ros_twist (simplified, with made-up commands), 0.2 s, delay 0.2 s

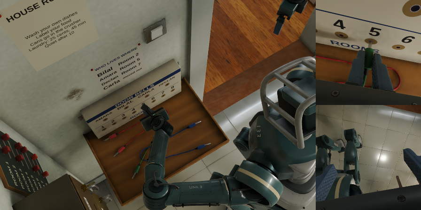R 246 -335 437, 0 0 -100, 0 -100 0, 110. L 563 128 74, 64 -30 -71, -42 -91 0, 13. Base. Camera 108 535 1536, 27 -29 -92, -82 -57 -7

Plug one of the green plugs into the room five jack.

right_twist: {linear: {x: 0.000, y: 0.000, z: 0.000}, angular: {x: 0.00, y: 0.00, z: 0.00}}
right_gripper: {position: 0.110}
left_twist: {linear: {x: 0.037, y: -0.018, z: 0.000}, angular: {x: 0.00, y: 0.00, z: 0.00}}
left_gripper: {position: 0.000}
cmd_vel: {linear: {x: 0.000, y: 0.000}, angular: {z: 0.00}}
